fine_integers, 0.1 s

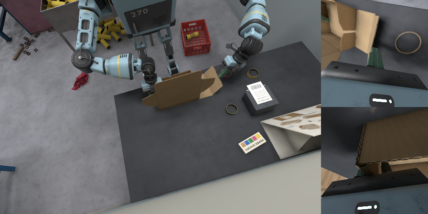R 509 -102 821, 41 -8 -91, -1 100 -10, 31. L 511 282 870, 2 -53 -85, -1 85 -53, 0. Base. Camera 985 -79 1692, -43 -1 -90, 25 96 -12
50880,-10231,82072,-463,27202,-1272,3081,51136,28235,86972,-283,30056,-8686,0,0,0,0

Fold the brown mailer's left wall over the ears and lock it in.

50916,-10496,80729,-443,26999,-1413,3081,51238,26684,86235,-294,29476,-10557,11,-4,-10,-1
